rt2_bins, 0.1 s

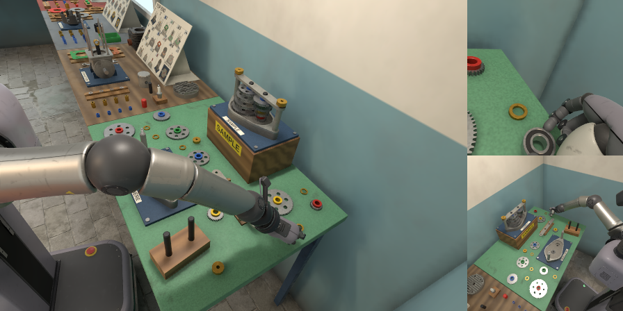R 692 -259 16, 31 33 -89, 70 -71 -2, 18, tips 14 17 91, 15 59 92, 5 37 54, -8 36 48. Base. Camera 369 -567 636, 30 68 -67, 94 -32 10

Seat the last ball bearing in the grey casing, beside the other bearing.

0 123 132 140 128 128 128 244 128 126 128 128 129 129 128 129 127 128 128 128 128 128 128
